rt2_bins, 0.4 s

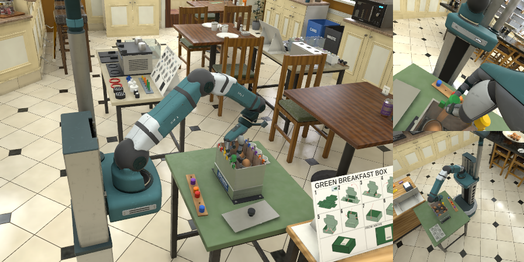R 508 114 214, -1 -26 -97, -100 2 1, 8, tips 16 31 124, 15 62 125, 7 45 62. Base. Camera -90 -942 1033, 32 80 -51, 94 -34 5

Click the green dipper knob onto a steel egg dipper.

0 128 128 120 128 128 128 255 127 127 129 128 128 128 128 128 128 128 128 128
